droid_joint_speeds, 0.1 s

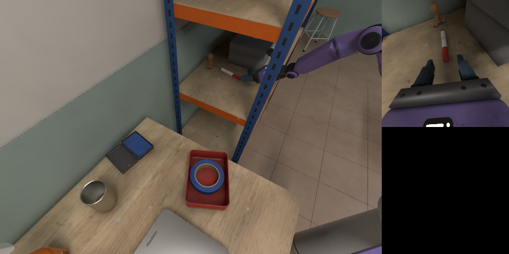R joints 37 -46 67 78 -46 -28 -150, 710 86 43, 71 45 -53, 54 -84 0, 56. Camera 53 523 572, 60 -14 -79, -23 -97 0

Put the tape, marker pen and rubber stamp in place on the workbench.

[-0.23, 0.19, 0.27, -0.41, -0.14, 0.11, 0.20, 0.40]
